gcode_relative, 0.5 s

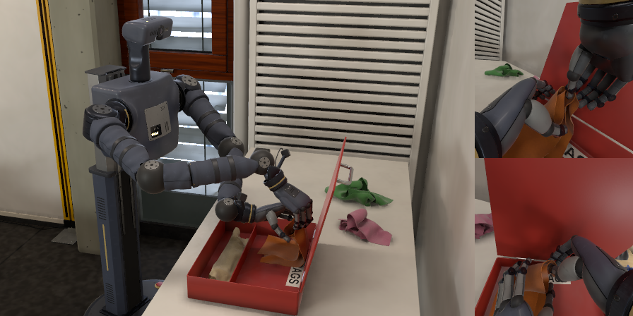R 716 -83 949, 2 24 -97, 100 -7 0, 0, tips 16 43 123, 21 56 126, 4 54 124, -13 49 122, -28 51 109. L 694 -66 908, 87 -5 -49, -25 -90 -36, 75, tips 15 -2 124, 21 -91 125, 4 -92 126, -13 -92 122, -28 -94 107. Base. Camera 1306 -1437 1747, -48 79 -38, 86 52 0

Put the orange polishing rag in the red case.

T2 G91 G1 X-10.6 Y20.0 Z14.1 A0.0 B0.6 C-0.6 S74.8
